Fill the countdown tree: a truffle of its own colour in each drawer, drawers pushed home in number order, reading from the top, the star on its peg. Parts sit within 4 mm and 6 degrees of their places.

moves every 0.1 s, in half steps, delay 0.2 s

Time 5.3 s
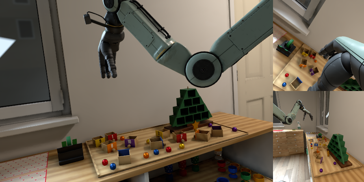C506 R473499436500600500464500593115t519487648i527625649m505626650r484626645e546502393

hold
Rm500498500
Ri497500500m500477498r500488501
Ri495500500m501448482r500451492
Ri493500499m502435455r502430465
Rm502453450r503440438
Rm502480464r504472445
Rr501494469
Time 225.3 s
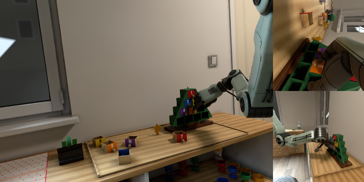C506 R590562529474566570406500466037t520517649i519593650m508552590r487548579e607540424

R411500438493498502500t500510500i500495500
R401500434489502501500t500503500i500495500
R396502433486504501500t500503500
R395502434483508501500t500502499i500495499
R395502437479510500500t501510498i502489498m500500497r500500497
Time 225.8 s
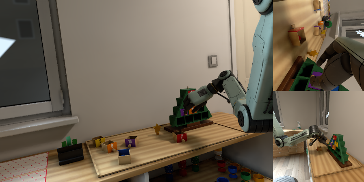C506 R568562513473570566406497466018t519530649i520582650m508552590r487548579e598549412

R394504439472514499500t500500499i500499500m499500500r500500501
R394504441467520497500t500504499i500497499m500500499r500500499
R394508444462526498500t499496501i499506501m500500502r500500502
R394510447456532498500
R393510448456534498500
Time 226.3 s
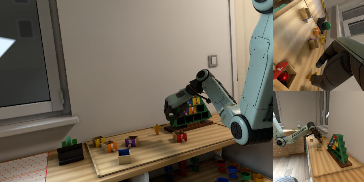C506 R539564495484586549402492482010t520535647i521576649m508552589r487548579e586554401

R391510450459534501500
R391510450466532502500
R391510447472528501500
R391510444476524503500
R390510446480522504500
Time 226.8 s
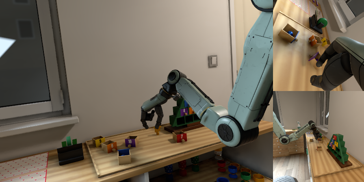C506 R509568479497599517402494516015t519532648i520580650m508552590r487548580e574553401

R391508447485520502500
R394508447487518502500
R406508449492514500500
R420508457497510497500
R443508470
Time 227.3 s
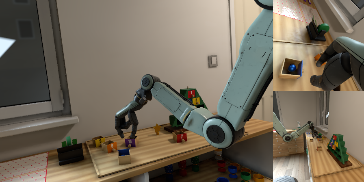C506 R480570463498600501407498536015t519532648i520580650m508552590r487548580e562551398

R464508480500504500500
R483504492
hold
hold
hold
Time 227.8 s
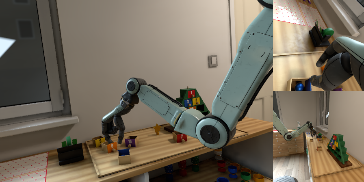C506 R468572457500600500409500541015t519532648i520580650m508552590r487548580e555550396

hold
R500512500
R500524500500502500500
R500534500
R501538499
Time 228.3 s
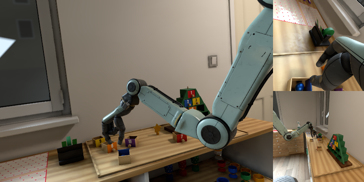C506 R468574457500600500409500541015t519532648i520580650m508552590r487548580e556550396

R501532499
R500522500
R500516500
R500516500
R500510500
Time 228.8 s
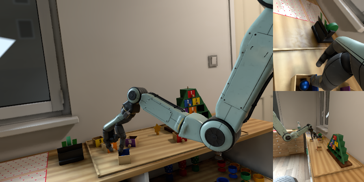C506 R468582457500600500409500541015t519532648i520580650m508552590r487548580e558552394

hold
hold
R503500497
R504500496
R504498496
R507498495
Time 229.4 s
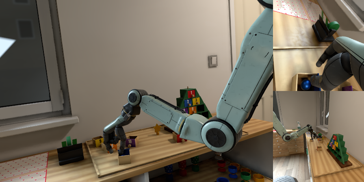C506 R468584457500600500409500541015t519532648i520580650m508552590r487548580e559552393

R507500495
R504502496
R501500499
R500498500
R500494500
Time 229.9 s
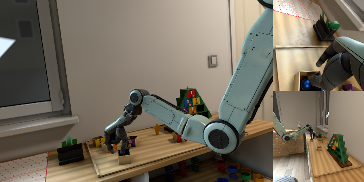C506 R470584456500600500409500541015t519532648i520580650m508552590r487548580e560553392

R499486501
R499474501
R500466500
R500464500
R500464500
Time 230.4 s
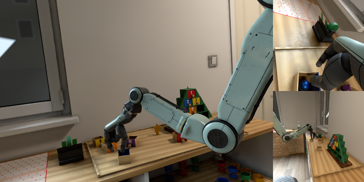C506 R470581456500600500409500541015t519532648i520580650m508552590r487548580e559552393

R500472500
R500482500
R500492500
hold
hold
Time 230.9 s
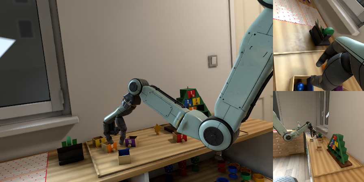C506 R470572456500600500409500541015t519532648i520580650m508552590r487548580e557551395

R500490500496498499500t500496500i499504500
R500482503490496499500t500493500i499507500
R503482508480490501500t500490500i499510500
R506488514469482501500t500489500i499511500
R511498515460474502500t500489500i500511500
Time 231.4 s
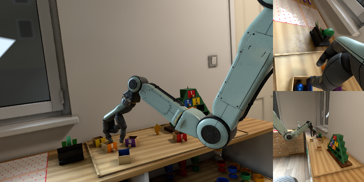C506 R470570456500600497408502540020t519529648i520584650m508552590r487548580e556550397

R512506514456470503500t500490500i500510500
R515510511458470508500
R517514508461472510500
R517520505465476509500
R514526505471480508500
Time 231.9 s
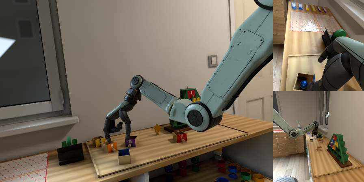C506 R473570458502593463401508514043t519514649i519599650m508552590r487548580e552541414

R513526504475484510500
R510522504482488508500
R506516503490492505500
hold
hold
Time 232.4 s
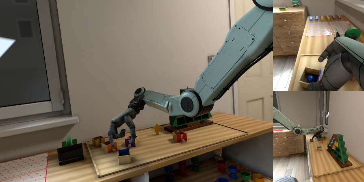C506 R477576458504580440400501494044t519513648i519600650m508552590r487548580e550532426

R500508500
R500520500
R500532500500502500500
R499538499
R499534499
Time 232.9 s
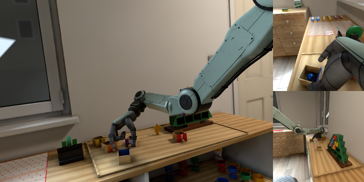C506 R477579458504579439400500493044t519513648i519600650m508552590r487548580e550531427

R500526500
R500520500
R500514500
R500508500
hold
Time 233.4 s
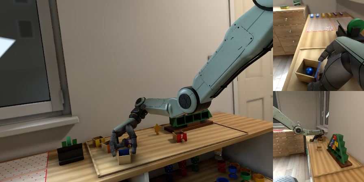C506 R477587458504579438400500494044t519513648i519600650m508552590r487548580e550530428

hold
hold
Rt500506500i500497500
Rt500507500i500495500
hold
Rt500504500i500495500
